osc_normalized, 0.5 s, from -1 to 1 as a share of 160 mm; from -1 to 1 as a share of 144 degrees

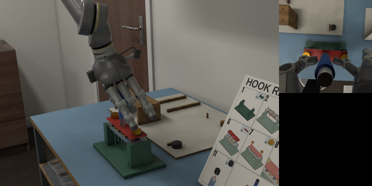R 486 -199 150, 28 -1 -96, -8 -100 -1, 42, tips 0 -34 157, 30 116 164, 0 31 160, -30 119 162. Base. Camera -24 -1138 540, 49 82 -31, 85 -53 -5

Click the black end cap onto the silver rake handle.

[0.278, -0.055, 0.073, -0.011, 0.006, 0.040, 0.45, 0.000, 0.000, 0.000, 0.000, 0.029, -0.027, 0.000, 0.000, 0.000, 0.000, 0.011, -0.011, 0.000, 0.000, 0.000]
